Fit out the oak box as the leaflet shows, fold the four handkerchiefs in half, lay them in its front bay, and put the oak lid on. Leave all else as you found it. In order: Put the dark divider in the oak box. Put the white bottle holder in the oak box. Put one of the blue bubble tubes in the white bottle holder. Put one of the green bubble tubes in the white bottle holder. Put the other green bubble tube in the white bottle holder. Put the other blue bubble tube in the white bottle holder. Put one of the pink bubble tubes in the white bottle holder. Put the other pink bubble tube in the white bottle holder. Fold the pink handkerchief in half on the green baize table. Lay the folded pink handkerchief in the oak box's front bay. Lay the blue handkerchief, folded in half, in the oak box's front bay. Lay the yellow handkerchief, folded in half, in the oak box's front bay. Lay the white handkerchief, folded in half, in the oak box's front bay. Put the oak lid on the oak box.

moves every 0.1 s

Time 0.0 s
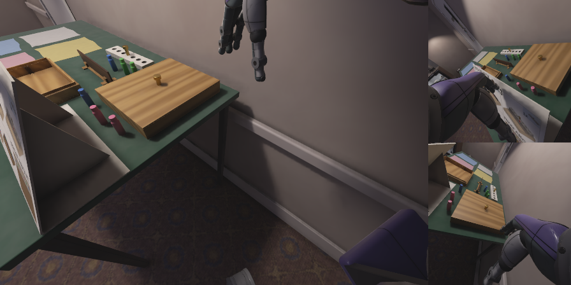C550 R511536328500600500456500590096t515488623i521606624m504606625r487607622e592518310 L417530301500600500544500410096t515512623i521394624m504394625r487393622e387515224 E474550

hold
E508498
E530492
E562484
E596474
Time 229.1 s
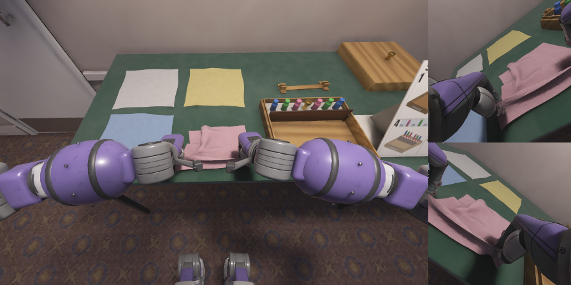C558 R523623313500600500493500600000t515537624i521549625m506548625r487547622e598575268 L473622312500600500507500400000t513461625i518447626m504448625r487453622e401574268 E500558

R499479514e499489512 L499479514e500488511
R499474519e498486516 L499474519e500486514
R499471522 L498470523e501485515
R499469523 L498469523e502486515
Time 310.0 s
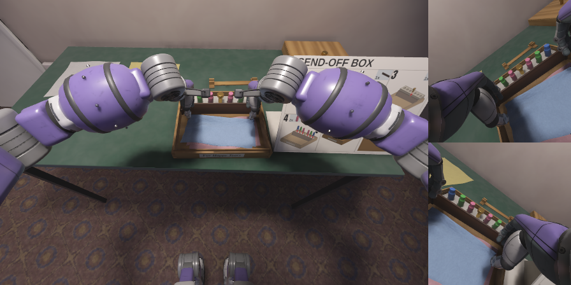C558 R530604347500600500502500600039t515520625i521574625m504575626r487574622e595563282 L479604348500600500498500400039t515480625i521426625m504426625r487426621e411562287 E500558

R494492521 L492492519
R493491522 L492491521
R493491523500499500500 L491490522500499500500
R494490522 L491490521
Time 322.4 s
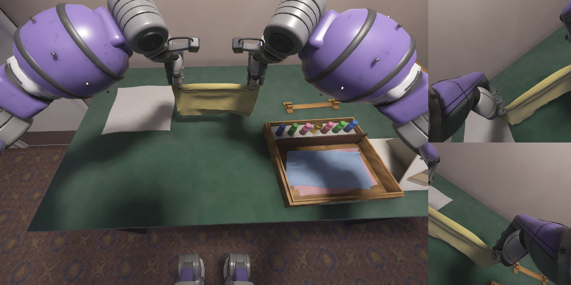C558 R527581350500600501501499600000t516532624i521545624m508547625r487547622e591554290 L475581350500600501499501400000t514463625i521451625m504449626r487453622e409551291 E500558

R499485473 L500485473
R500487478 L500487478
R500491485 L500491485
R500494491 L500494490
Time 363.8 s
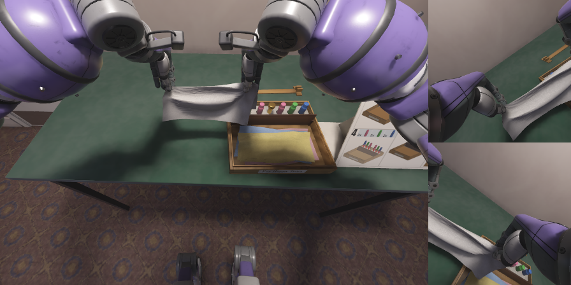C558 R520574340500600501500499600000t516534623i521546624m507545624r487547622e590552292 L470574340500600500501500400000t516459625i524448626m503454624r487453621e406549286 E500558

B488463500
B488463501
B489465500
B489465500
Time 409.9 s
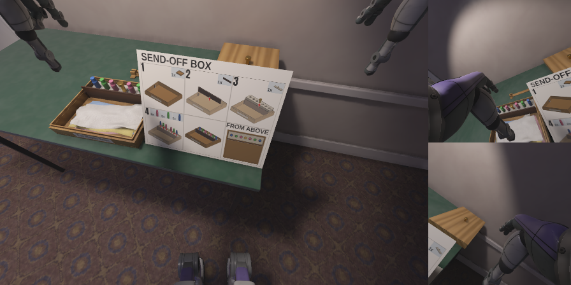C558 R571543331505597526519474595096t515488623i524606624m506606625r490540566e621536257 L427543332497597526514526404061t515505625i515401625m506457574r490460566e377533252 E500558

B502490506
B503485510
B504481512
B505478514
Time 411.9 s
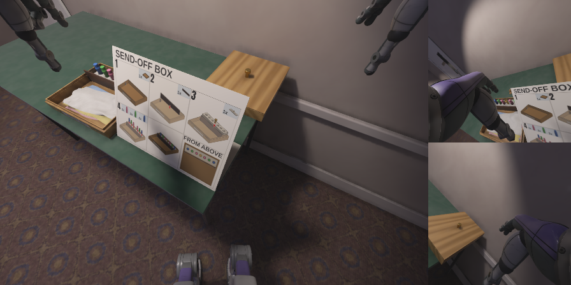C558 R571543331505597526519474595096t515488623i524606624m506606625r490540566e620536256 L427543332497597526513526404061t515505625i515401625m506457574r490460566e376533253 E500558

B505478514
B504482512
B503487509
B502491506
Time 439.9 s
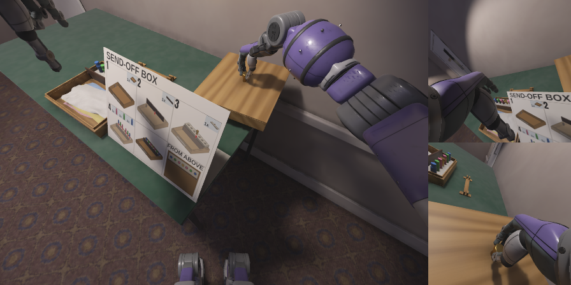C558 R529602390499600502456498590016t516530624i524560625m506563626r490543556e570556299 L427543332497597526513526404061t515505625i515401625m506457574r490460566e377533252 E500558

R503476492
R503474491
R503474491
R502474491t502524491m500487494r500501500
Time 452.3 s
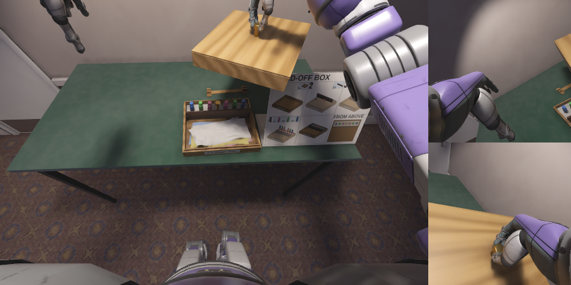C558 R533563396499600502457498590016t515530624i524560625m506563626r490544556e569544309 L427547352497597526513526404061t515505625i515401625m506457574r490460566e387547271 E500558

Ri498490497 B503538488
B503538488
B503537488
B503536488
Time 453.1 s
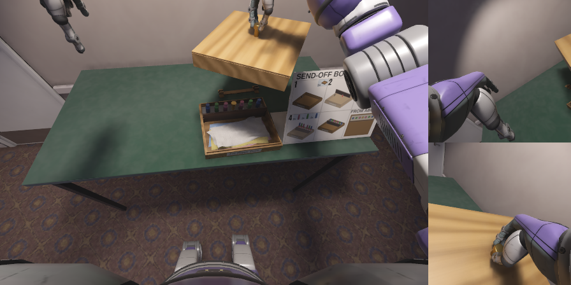C558 R533563396499600502457498590016t515530624i524560626m506563626r490544556e568544310 L427546352497597526513526404061t515505625i515401625m506457574r490460566e387547272 E500558

B502529491
B502527492
B502525492
B502524493
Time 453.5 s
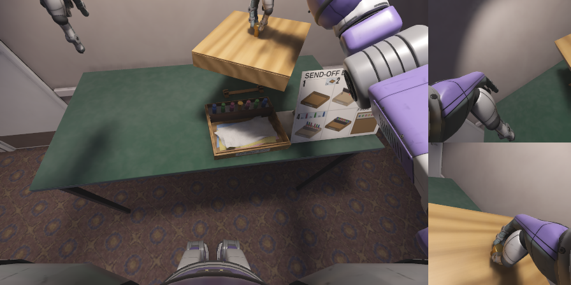C558 R533563396499600502457498590016t515530624i524560626m506563626r490544556e568544309 L427547352497597526513526404061t515505625i515401625m506457574r490460566e387547272 E500558

B502522493
B501520494
B501518494
B501516495
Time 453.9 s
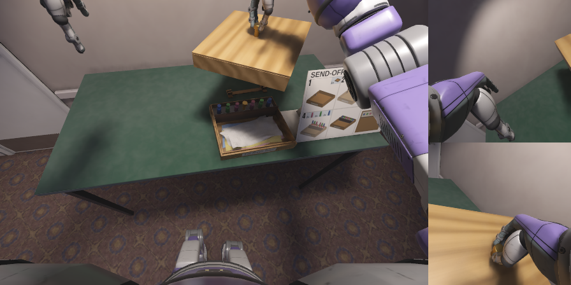C558 R533563396499600502457498590016t515530624i524560626m506563626r490544556e568544309 L427547352497597526513526404061t515505625i515401625m506457574r490460566e386547272 E500558

B501513496
B501511497
B501509497
B500507498
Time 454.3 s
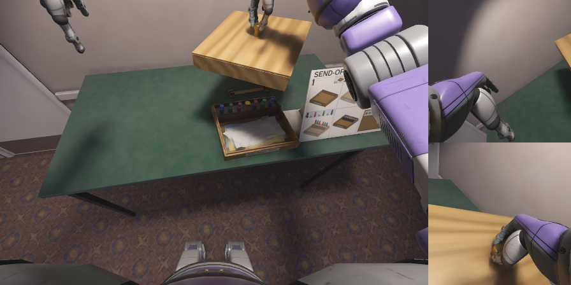C558 R533563396499600502457498590016t515530624i524560626m506563626r490544556e568544309 L427547352497597526513526404061t515505625i515401625m506457574r490460566e386547272 E500558

B500504498
hold
hold
hold
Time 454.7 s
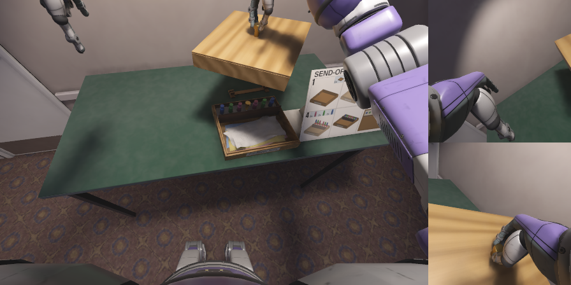C558 R533563396499600502457498590016t515530624i524560626m506563626r490544556e567544309 L427547352497597526513526404061t515505625i515401625m506457574r490460566e385547272 E500558

hold
hold
R497499497500503500500 L502506499501501500500
R495500495500507501500 L505513498501502500500
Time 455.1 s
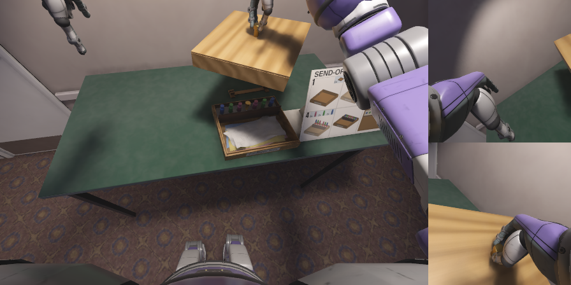C558 R532563395499600502459498591016t515530624i524560626m507563626r490544556e567544309 L428548352497596527513527404061t515505625i515401625m506457574r490460566e385547272 E500558

R494502494501508501500 L508521497502503500500
R494501494501508500500 L510526496503504500500
R494500494500508500500 L511531496503505500500
R494500495500508500500 L512534496503505500500
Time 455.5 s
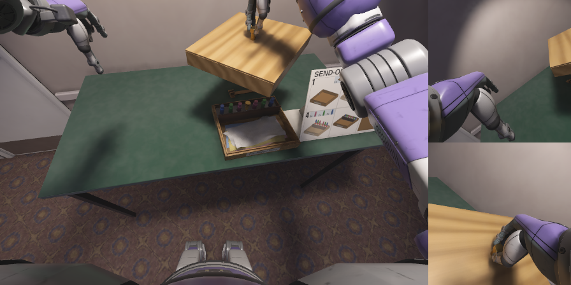C558 R530564393499600502471497596016t515530624i524560626m507563626r490544556e568548308 L432560351499595530507530405061t515505625i515401625m506457574r490460566e383551266 E500558

R494500495500508501500 L512534496504505500500
R494501495500508501500 L512534496504505500500
R494501494501508500500 L513534496504505500500
R494501494501508500500 L513534496503505500500
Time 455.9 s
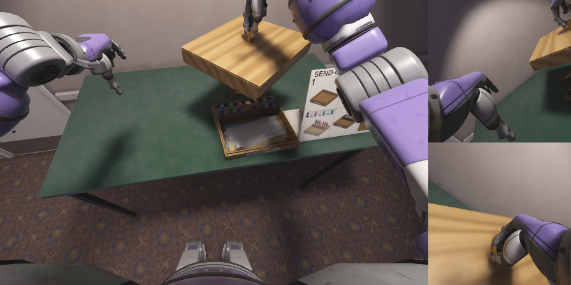C558 R527565391498600504482496598016t515530624i524560626m507563626r490544556e568551308 L438574350501593536500536407061t515505625i515401625m506457574r490460566e383556260 E500558

R495501495500508500500 L513535496503505500500
R495502495500507501500 L513534496504505500500
R495502495500507501500 L513534496504505500500
R496502494500508500500 L514533496503506500500
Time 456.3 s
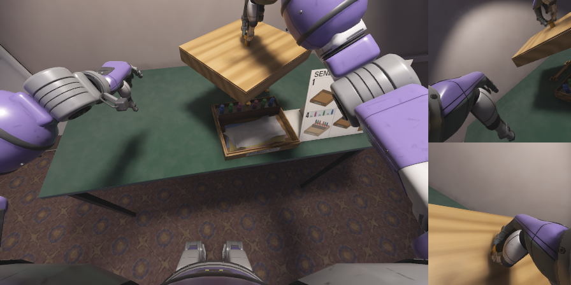C558 R525567389498600504494496600016t515530624i524560626m507563626r490544556e567553307 L443589348503592540493540409061t515505625i515401625m506457574r490460566e384562256 E500558

R497501495501508500500 L515533495503506500500e505514493
R497503495500508500500 L516533495504505499500e507516493
R498505494500508500500 L518531495504504499500
R498507493500508500500 L520529494503504499500
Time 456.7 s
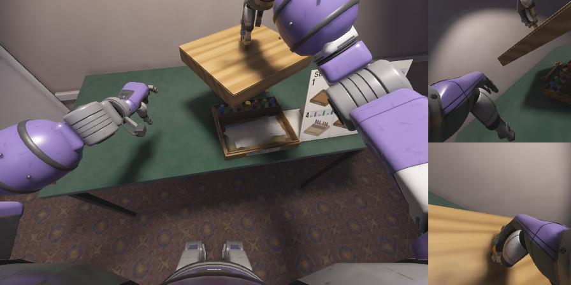C558 R524569386498600504506496600016t515530624i524560626m507563626r490544556e566555307 L451602346507589544486545412061t515505625i515401625m506457574r490460566e387570253 E500558

R500510492500508500500 L520529493503505499500
R501510492500508500500 L520529494503505499500
R503512492500508500500 L520530494503505499500
R504512492500508500500 L521530494503505499500
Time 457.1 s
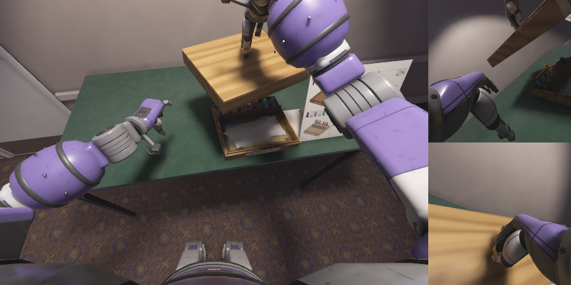C558 R525575383498600505517495598016t515530624i524560626m507563626r490544556e566559305 L460615344512587547481549415061t515505625i515401625m506457574r490460566e392579250 E500558

R505514492500508500500 L521530493503505500500
R505512493500508500500 L521529494503504500500
R505513493499508500500 L521530494503504499500e518520492
R504512492500508500500 L520529494503505499500
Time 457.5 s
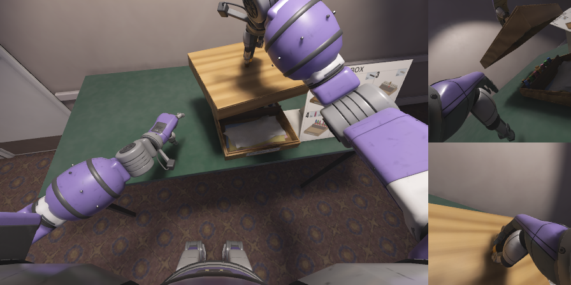C558 R527581380499600505529496596016t515530624i524560626m507563626r490544556e567563303 L469627342516585550475553419061t515505625i515401625m506457574r490460566e400588246 E500558

R504514492500508500500 L521530493503505499500
R504511493500507500500 L520527494503504499500
R505512493500508500500 L518525495503504499500
R505512493500508500500 L515522496503503499500
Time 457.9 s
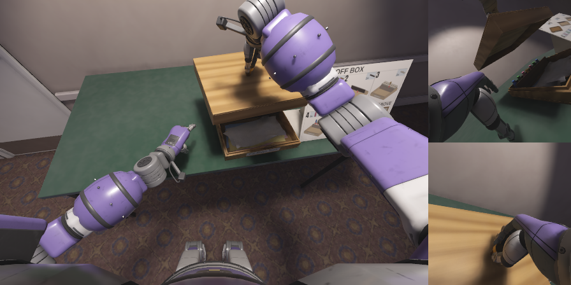C558 R529587377499600505540496592016t515530624i524560626m507563626r490544556e568568301 L477638340520583553471556423061t515505625i515401625m506457574r490460566e409596242 E500558

R504510494500506499500e502504496 L510515497502502500500
R502507495500505499500e502502498 L507511497501502500500
R501503497
L501502499
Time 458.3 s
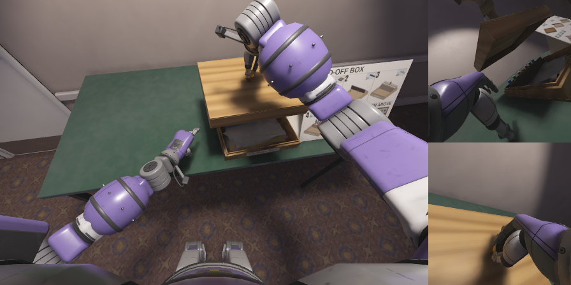C558 R530590375500600505545495589016t516530624i524560626m506563626r490544556e568569299 L480642339521582553470557424061t515505625i515401625m506457574r490460566e414599239 E500558

L500499500
hold
R500499500
R502504499
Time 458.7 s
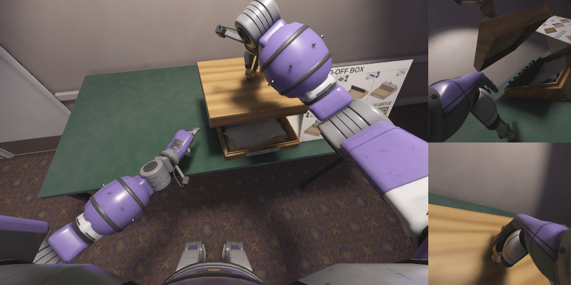C558 R530590375500600505545495589016t516530624i524560626m506563626r490544556e568569300 L480642339521582553470557424061t515505625i515401625m506457574r490460566e414599239 E500558

R505509497
R508515496
R509518496
R510521496500499500500
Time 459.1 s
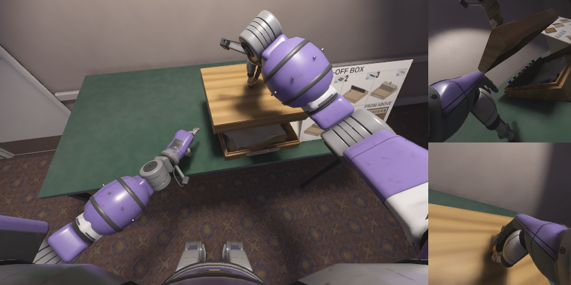C558 R533598374500600505545496589016t516530624i524560626m506563626r490544556e571573297 L480642339521582553470557424061t515505625i515401625m506457574r490460566e414599239 E500558

R510521496501499500500
R510520495
R510520495
R508518497
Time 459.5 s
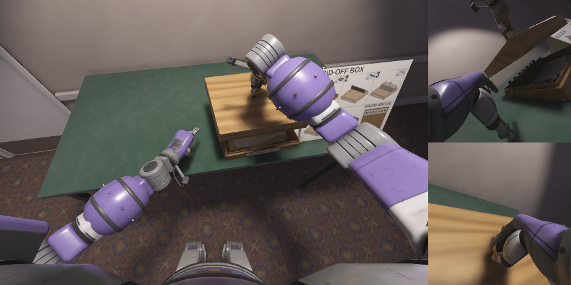C558 R538607372500600506544495590016t516530624i524560626m506563626r490544556e575577292 L480642339521582553470557424061t515505625i515401625m506457574r490460566e414599239 E500558

R507515498500499499500
R506513499
R506512499
R506512499
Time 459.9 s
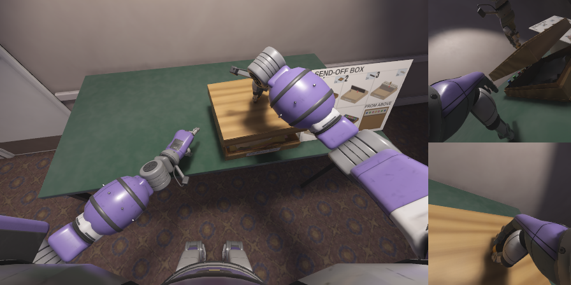C558 R540612372501600506543495590016t515530624i524560626m507563626r490544556e576579289 L480642339521582553470557424061t515505625i515401625m506457574r490460566e414599239 E500558

R506512500e505501496
R505512500e504501497
R505511500e503502496
R505510499e502503496
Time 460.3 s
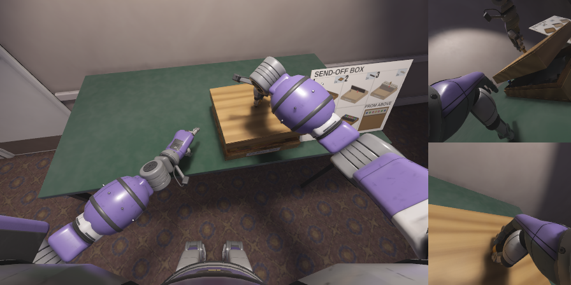C558 R543619372501600506543495590016t515530624i524560626m507563626r490544556e578581287 L480642339521582553470557424061t515505625i515401625m506457574r490460566e414599239 E500558

R504507500e502502497
R502504500e501501498
Re501500499
hold
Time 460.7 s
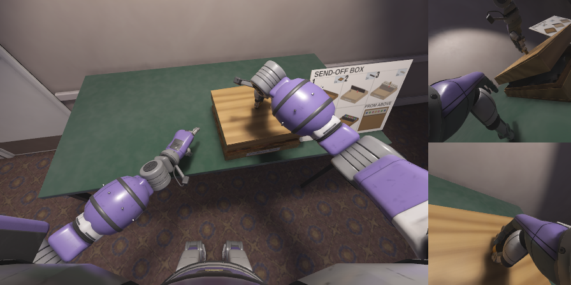C558 R544621372501600506543495590016t515530624i524560626m507563626r490544556e578581286 L480642339521582553470557424061t515505625i515401625m506457574r490460566e414599239 E500558

hold
R501501500500501500500
R502504500500501501500
R501506500
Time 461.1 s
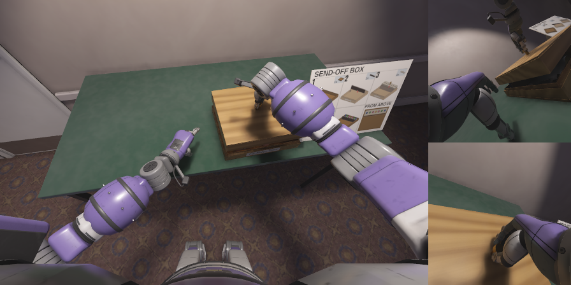C558 R544623372500600505544495590016t516530624i524560626m506563626r490544556e578582286 L480642339521582553470557424061t515505625i515401625m506457574r490460566e414599239 E500558

R501506500
R500507500
R500507499500501500500
R500506499
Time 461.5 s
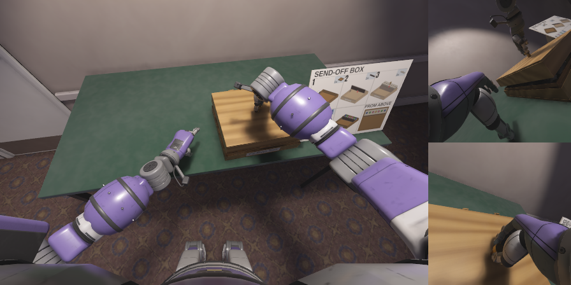C558 R544626372500600505545495589016t515530624i524560626m507563626r490544556e577583285 L480642339521582553470557424061t515505625i515401625m506457574r490460566e414599239 E500558

R500506500
R500506500
R500505500
R500503500
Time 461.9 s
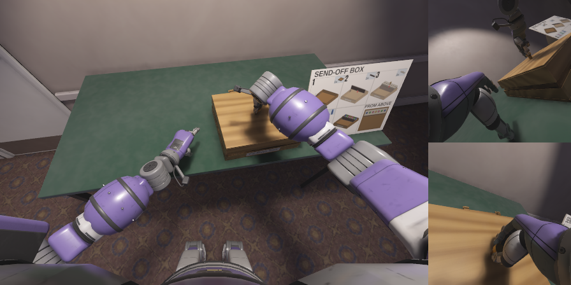C558 R544629372500600505545495589016t515530624i524560626m507563626r490544556e577584285 L480642339521582553470557424061t515505625i515401625m506457574r490460566e414599239 E500558

hold
hold
hold
R500498500500499500500
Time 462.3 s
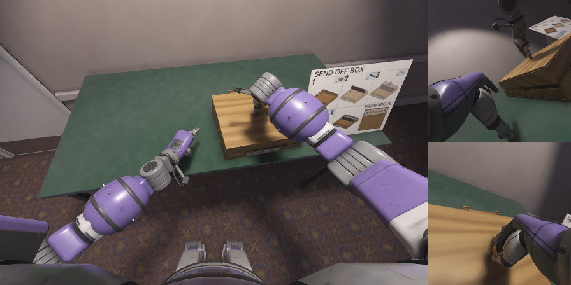C558 R544629372500600505545495589016t515530624i524560626m507563626r490544556e577584285 L480642339521582553470557424061t515505625i515401625m506457574r490460566e414599239 E500558

hold
R500499500
hold
hold
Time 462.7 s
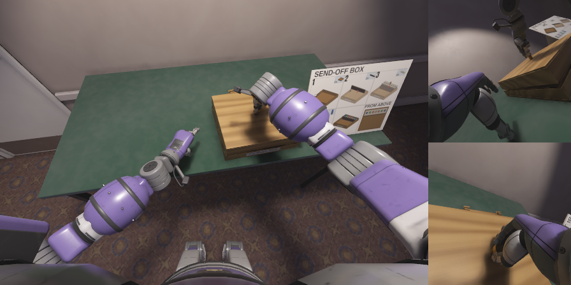C558 R544630372500600505544495590016t516530624i524560626m507563626r490544556e577584285 L480642339521582553470557424061t515505625i515401625m506457574r490460566e414599239 E500558

R499498499500499500500
hold
hold
hold
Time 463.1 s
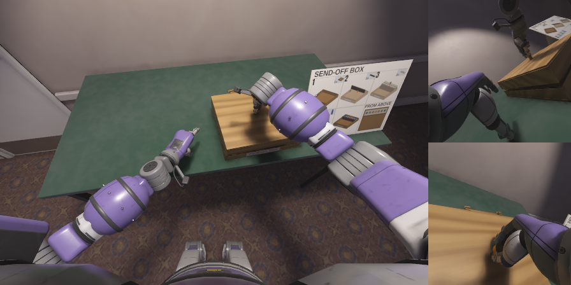C558 R544630372500600505543495590016t515530624i524560626m507563626r490544556e577584284 L480642339521582553470557424061t515505625i515401625m506457574r490460566e414599239 E500558

R501500500
R501501500
R501501500
R500501500
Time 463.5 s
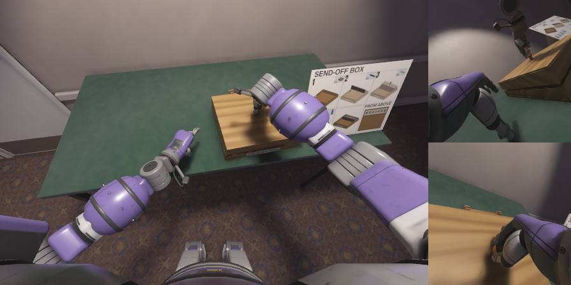C558 R544630372500600505543495590016t515530624i524560626m507563626r490544556e577584284 L480642339521582553470557424061t515505625i515401625m506457574r490460566e414599239 E500558

R500501500
R500502500
R500502500
R500502500
